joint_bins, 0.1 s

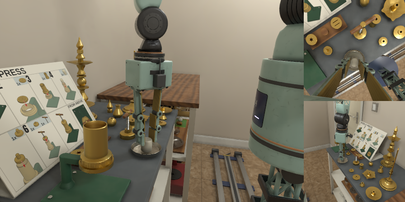R joints -22 50 137 0 -8 62, 504 190 57, 0 0 -100, -64 -76 0, 34. Torso joints 216. Camera 361 801 344, 20 -94 -26, -98 -22 3

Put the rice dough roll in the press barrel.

128 126 129 128 130 127 47 128
